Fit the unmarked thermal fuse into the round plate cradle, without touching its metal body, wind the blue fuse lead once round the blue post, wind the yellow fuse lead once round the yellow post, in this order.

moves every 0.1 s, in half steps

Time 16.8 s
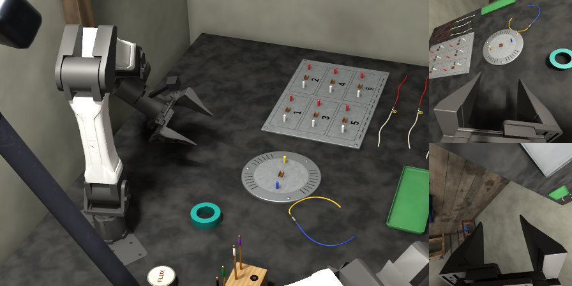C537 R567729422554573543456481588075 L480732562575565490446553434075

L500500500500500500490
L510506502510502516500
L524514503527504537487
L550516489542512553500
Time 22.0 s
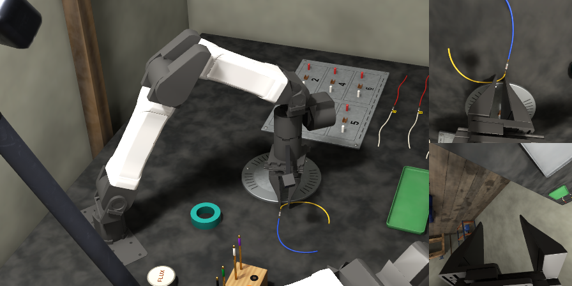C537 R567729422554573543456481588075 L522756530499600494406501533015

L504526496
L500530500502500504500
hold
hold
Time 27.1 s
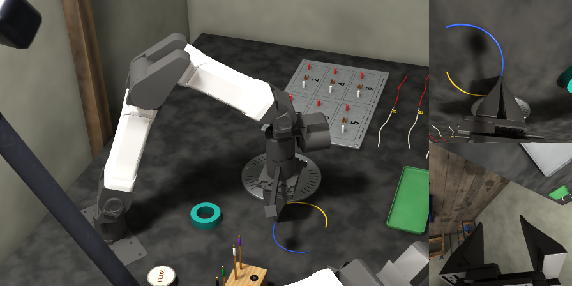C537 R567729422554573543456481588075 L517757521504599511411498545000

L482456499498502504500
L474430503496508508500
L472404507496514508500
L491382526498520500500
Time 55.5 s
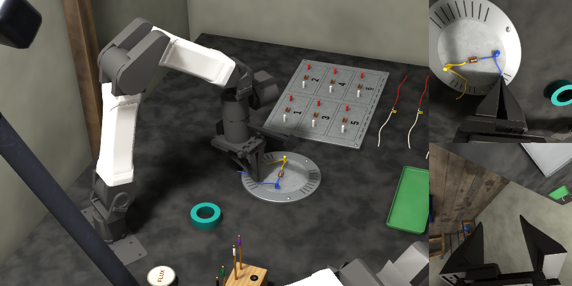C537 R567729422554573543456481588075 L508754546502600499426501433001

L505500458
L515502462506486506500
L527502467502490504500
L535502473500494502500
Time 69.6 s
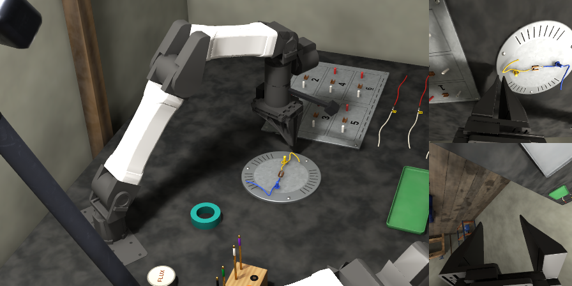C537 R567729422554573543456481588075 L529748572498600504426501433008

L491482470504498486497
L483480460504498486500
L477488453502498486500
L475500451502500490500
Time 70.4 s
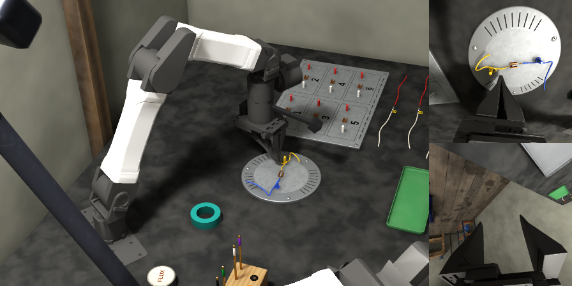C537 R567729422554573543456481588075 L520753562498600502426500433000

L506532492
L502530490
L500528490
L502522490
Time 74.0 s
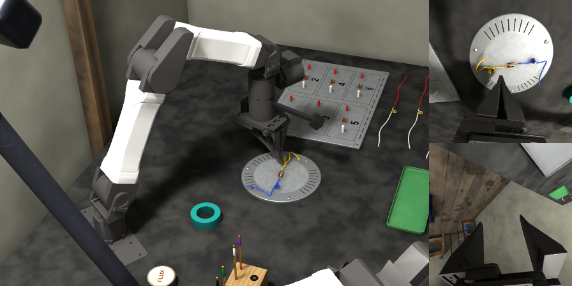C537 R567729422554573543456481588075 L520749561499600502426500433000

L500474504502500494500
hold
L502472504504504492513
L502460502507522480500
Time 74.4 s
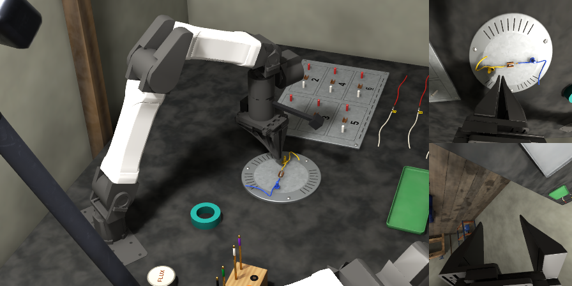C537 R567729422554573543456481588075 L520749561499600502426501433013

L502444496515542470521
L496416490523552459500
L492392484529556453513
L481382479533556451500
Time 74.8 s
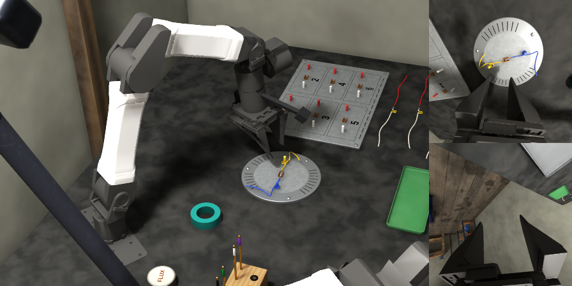C537 R567729422554573543456481588075 L518739559515598510416518450038

L469386473537554451500
L451410457535550459500
L442434444531546467500
L444460444525536475500
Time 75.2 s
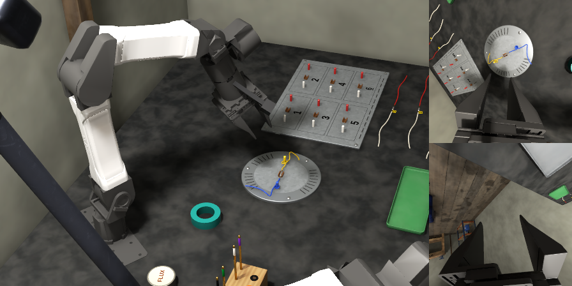C537 R567729422554573543456481588075 L510725552537591520413541473038

L455478453519528481503
L473490469
hold
hold
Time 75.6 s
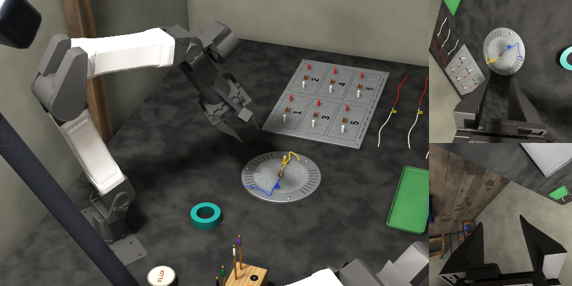C537 R567729422554573543456481588075 L505723548543588522413547482041

hold
hold
L502500496
hold
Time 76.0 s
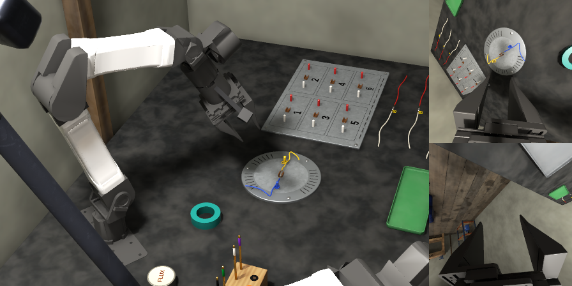C537 R567729422554573543456481588075 L505723548544587522414548483041

hold
L502500494500504496500
hold
hold
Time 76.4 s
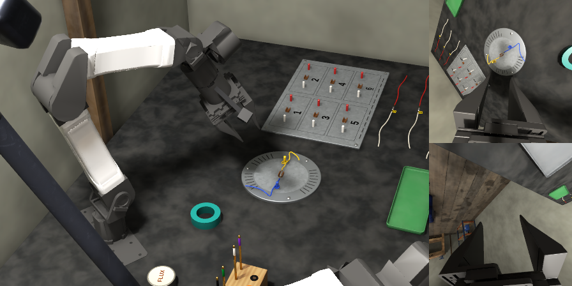C537 R567729422554573543456481588075 L505723548544587522414548483041

hold
L500500496
done
